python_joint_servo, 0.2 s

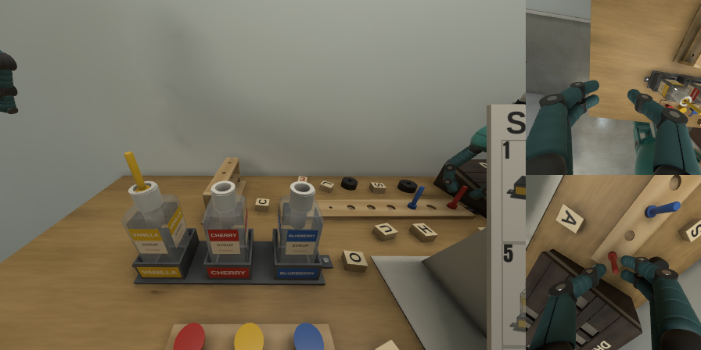R joints 82 75 -95 71 108 -59 -34, 525 -456 66, 6 6 -100, 73 68 9, 20, tips 0 -19 146, 12 18 147, -12 18 146. L joints 98 90 -82 104 -76 86 -50, 440 367 258, 0 0 -100, 8 -100 0, 40, tips 0 29 145, 12 -28 147, -12 -28 146. Torso joints 471. Base. Head 0 30. Camera 198 0 287, 87 0 -50, 0 -100 0
right.servo_j([1.433, 1.304, -1.655, 1.248, 1.880, -1.026, -0.591])
right.gripper.move(0.020)
right.move_thumb(0.000, -0.019, 0.146)
right.move_index(0.012, 0.018, 0.147)
right.move_middle(-0.012, 0.018, 0.146)
left.servo_j([1.717, 1.568, -1.437, 1.824, -1.318, 1.495, -0.878])
left.gripper.move(0.040)
left.move_thumb(0.000, 0.029, 0.145)
left.move_index(0.012, -0.028, 0.147)
left.move_middle(-0.012, -0.028, 0.146)
torso.move(0.471)
base.move(0.000, 0.000, 0.000)
head.move(0.000, 0.519)

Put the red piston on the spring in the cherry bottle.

right.servo_j([1.430, 1.303, -1.655, 1.244, 1.881, -1.025, -0.586])
right.move_index(0.012, 0.019, 0.147)
right.move_middle(-0.012, 0.017, 0.146)
left.move_middle(-0.012, -0.029, 0.146)
head.move(-0.002, 0.519)
